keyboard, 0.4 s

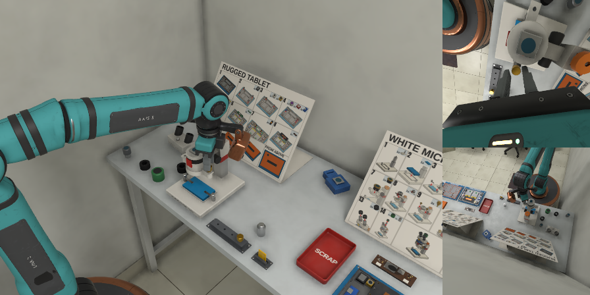R -61 764 891, -5 100 5, 26 -4 96, 25. Base. Camera 934, -2 62 78, 100 3 0

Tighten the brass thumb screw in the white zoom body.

> r1 i2 q46 l3
